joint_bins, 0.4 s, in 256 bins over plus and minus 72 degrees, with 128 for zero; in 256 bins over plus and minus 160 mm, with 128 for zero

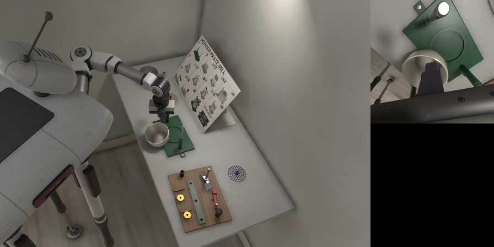R joints -44 99 85 129 82 84 65, 594 -153 119, 5 -7 -100, 49 -87 9, 0. Torso joints 586. Camera -199 -634 1304, 56 26 -79, 52 -85 9

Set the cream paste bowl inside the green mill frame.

129 129 131 136 141 119 73 65 128
